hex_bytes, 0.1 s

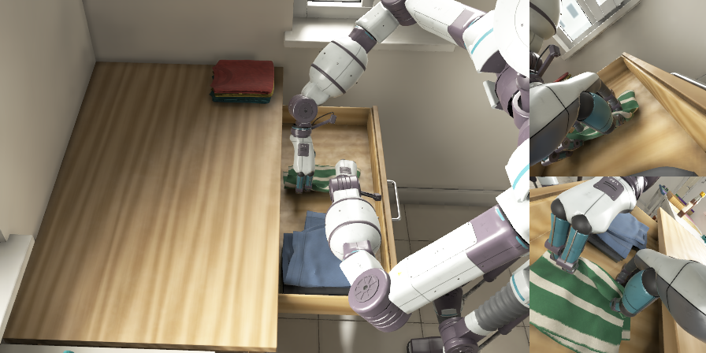R 143 1577 1419, 0 100 8, -7 8 -99, 24, tips 21 36 153, 30 80 154, 6 80 154. L 273 1576 1396, 2 96 28, -5 28 -96, 0, tips 23 -51 152, 30 -71 154, 6 -68 153. Base. Camera 1618, 1 74 67, 100 -1 0

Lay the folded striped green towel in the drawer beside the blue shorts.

8018097F97BC803801BE68007DC800800826800800826800800800800800800800FFF800800800800800800800800800800800800
